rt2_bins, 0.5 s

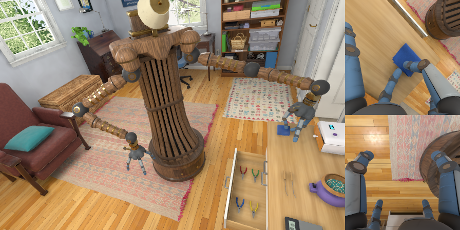R 291 -399 517, 0 0 -100, 0 100 0, 195, tips 0 -110 179, 109 0 179, 0 109 179, -109 0 179. L 785 514 811, -13 -30 -95, -69 -65 30, 13, tips 0 16 179, 146 0 158, 0 -16 179, -145 0 158. Camera 1330 -375 1632, -78 23 -58, 39 91 -16

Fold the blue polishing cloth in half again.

0 128 128 128 128 128 128 0 128 128 128 128 128 128 128 128 128 128 128 128 131 130 138 135 123 127 238 128 128 128 128 128 128 128 128 128 128 128 128
